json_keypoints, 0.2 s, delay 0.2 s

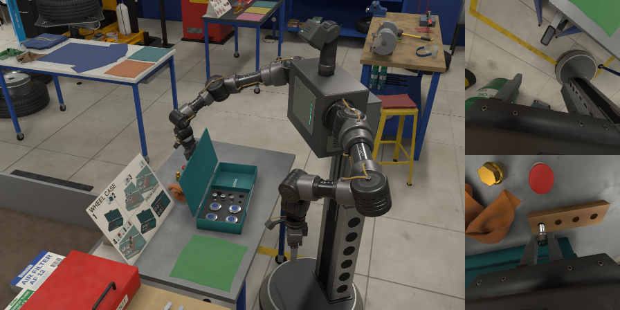R 512 -367 913, -31 15 -94, -43 -90 0, 20. L 330 451 1071, 0 0 -100, -26 -97 0, 79. Base. Camera 773 1464 2168, -19 -82 -54, -97 24 -2
{"right": {"points": [549.1, -385.0, 1026.2, 520.9, -349.1, 913.5, 503.8, -385.3, 913.3]}, "left": {"points": [329.9, 450.9, 1191.4, 316.5, 402.8, 1071.5, 342.6, 498.6, 1071.3]}, "base": [0.0, 0.0, 0.000]}

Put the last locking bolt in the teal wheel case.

{"right": {"points": [550.6, -388.6, 1032.6, 517.9, -361.6, 919.9, 509.3, -379.8, 919.8]}, "left": {"points": [330.0, 451.2, 1191.2, 316.7, 403.1, 1071.4, 342.7, 498.8, 1071.1]}, "base": [0.1, 0.0, 0.000]}
